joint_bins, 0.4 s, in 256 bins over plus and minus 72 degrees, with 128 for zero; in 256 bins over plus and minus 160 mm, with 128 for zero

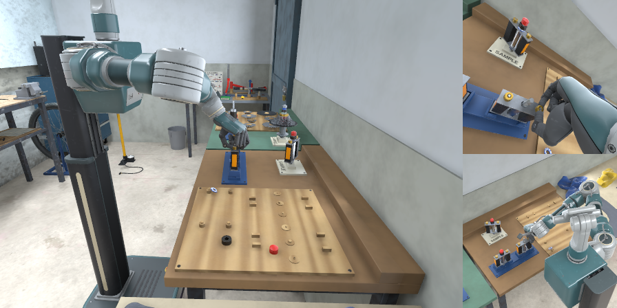R joints 92 33 -108 127 45 -87 110, 455 -27 104, 0 1 -100, 99 -16 0, 1, tips 17 34 106, 18 58 108, 7 43 70, -10 40 62, -21 39 56. Torso joints 729. Base. Camera 498 -869 440, -6 92 -38, 100 7 1

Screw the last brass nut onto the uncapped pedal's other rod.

125 113 134 114 150 100 173 0 128 128 128 128 128 128 128 128 125 128 128 127 128 128 126 127 128 128 128
